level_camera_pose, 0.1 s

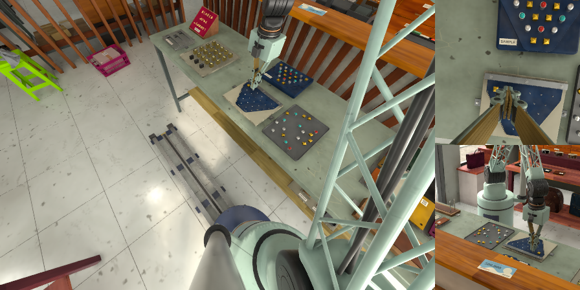R 197 545 639, 0 100 0, 62 0 -79, 0. Camera 1457, 0 89 45, 100 0 0
R549636410500600500562500421000

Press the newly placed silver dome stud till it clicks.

R549638410500600500562500421000
